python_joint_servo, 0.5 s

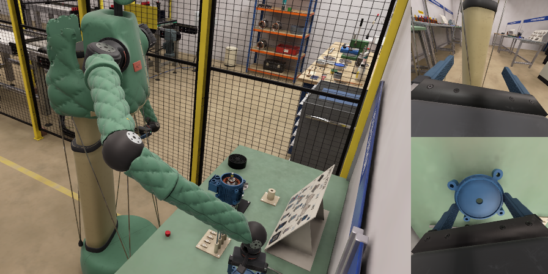R joints 71 62 -106 73 -90 55 -73, 750 -653 60, 0 0 -100, -100 8 0, 102. L joints -53 50 -14 98 122 -89 29, -27 352 -3, -38 -92 3, -92 37 -10, 110. Torso joints 911. Base. Camera 657 -1449 1036, -10 88 -47, 99 15 7
right.servo_j([1.233, 1.081, -1.858, 1.276, -1.565, 0.961, -1.276])
right.gripper.move(0.102)
left.servo_j([-0.918, 0.871, -0.244, 1.716, 2.127, -1.548, 0.503])
left.gripper.move(0.110)
torso.move(0.911)
base.move(0.000, 0.000, 0.000)

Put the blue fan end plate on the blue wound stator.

right.servo_j([1.365, 1.168, -1.839, 1.578, -1.667, 1.110, -1.300])
right.gripper.move(0.092)
left.servo_j([-0.919, 0.872, -0.244, 1.717, 2.128, -1.548, 0.504])
